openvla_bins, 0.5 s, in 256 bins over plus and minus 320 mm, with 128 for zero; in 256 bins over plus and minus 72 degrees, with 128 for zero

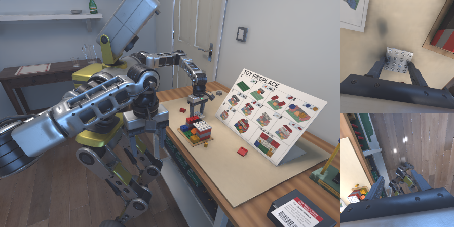R -64 98 539, -1 85 52, -89 23 -39, 73. L 153 1 1068, -1 85 52, -83 28 -47, 63. Base. Camera 588, 1 -85 -52

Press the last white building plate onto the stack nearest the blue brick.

128 128 128 128 128 128 168 123 111 95 129 132 130 116 128 128 128
